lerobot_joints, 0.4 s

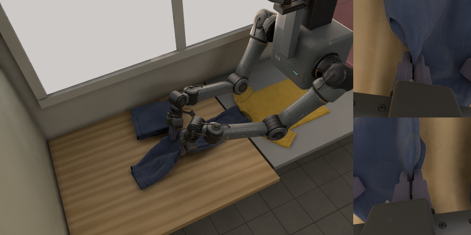R joints 31 -12 1 76 -10 -87 13, 660 -99 68, 34 22 -92, 5 -97 -22, 7. L joints 37 -11 -11 67 -33 -82 50, 656 8 67, 33 -20 -92, -1 -98 21, 7. Torso joints 403. Base. Camera 979 932 1355, -22 -65 -73, -91 41 -9
{"right_j1.pos": 31.2, "right_j2.pos": -12.2, "right_j3.pos": 1.4, "right_j4.pos": 76.1, "right_j5.pos": -10.4, "right_j6.pos": -86.9, "right_j7.pos": 12.8, "right_grip.pos": 8, "left_j1.pos": 36.9, "left_j2.pos": -10.6, "left_j3.pos": -10.6, "left_j4.pos": 66.8, "left_j5.pos": -32.8, "left_j6.pos": -81.5, "left_j7.pos": 49.6, "left_grip.pos": 7, "t1.pos": 402.8, "forward.pos": 0.0, "left.pos": 0.0, "turn_left.pos": 0.0}

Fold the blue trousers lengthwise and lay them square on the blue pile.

{"right_j1.pos": 29.8, "right_j2.pos": -12.1, "right_j3.pos": -1.3, "right_j4.pos": 85.4, "right_j5.pos": -10.4, "right_j6.pos": -90.1, "right_j7.pos": 13.4, "right_grip.pos": 7, "left_j1.pos": 35.2, "left_j2.pos": -11.3, "left_j3.pos": -9.9, "left_j4.pos": 76.6, "left_j5.pos": -35.5, "left_j6.pos": -86.0, "left_j7.pos": 48.4, "left_grip.pos": 5, "t1.pos": 402.9, "forward.pos": 0.0, "left.pos": 0.1, "turn_left.pos": 0.0}
